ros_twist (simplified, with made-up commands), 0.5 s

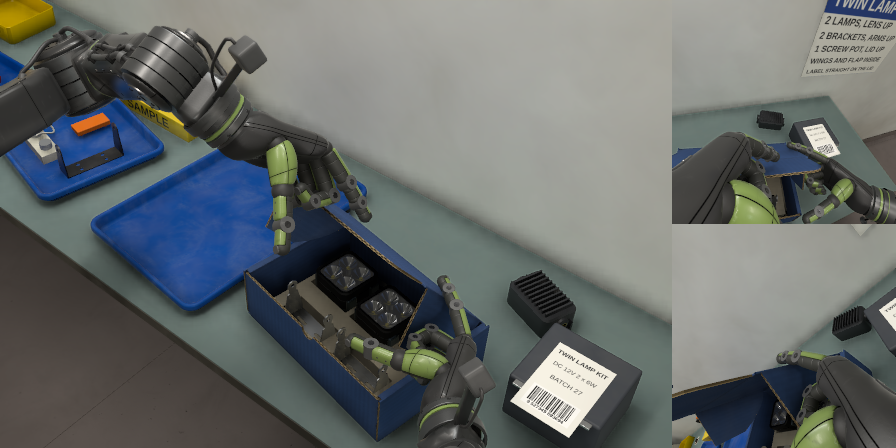R 534 -48 169, -27 96 -8, 95 25 -21, 78, tips 15 -12 123, 45 118 116, 6 43 74, -10 40 66, -21 39 59. L 472 1 299, 4 -72 -69, -93 -28 24, 72, tips 15 12 123, 15 -106 123, 6 -43 74, -10 -40 66, -22 -39 60. Base. Camera 185 -591 913, 33 65 -68, 89 -45 1

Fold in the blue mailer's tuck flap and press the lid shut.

right_twist: {linear: {x: 0.018, y: 0.010, z: 0.011}, angular: {x: 0.03, y: 0.27, z: -0.13}}
right_gripper: {position: 0.078}
right_thumb: {thumb_x: 0.000, thumb_y: 0.000, thumb_z: 0.000}
right_index: {index_x: 0.004, index_y: -0.001, index_z: 0.000}
right_middle: {middle_x: 0.000, middle_y: 0.000, middle_z: 0.000}
right_ring: {ring_x: 0.000, ring_y: 0.000, ring_z: 0.000}
right_little: {little_x: 0.000, little_y: 0.000, little_z: 0.000}
left_twist: {linear: {x: -0.039, y: -0.078, z: -0.057}, angular: {x: 0.02, y: 0.02, z: 0.01}}
left_gripper: {position: 0.072}
left_thumb: {thumb_x: 0.000, thumb_y: 0.000, thumb_z: 0.000}
left_index: {index_x: 0.000, index_y: 0.000, index_z: 0.000}
left_middle: {middle_x: 0.000, middle_y: 0.000, middle_z: 0.000}
left_ring: {ring_x: 0.000, ring_y: 0.000, ring_z: 0.000}
left_little: {little_x: 0.000, little_y: 0.000, little_z: 0.000}
cmd_vel: {linear: {x: 0.000, y: 0.000}, angular: {z: 0.000}}
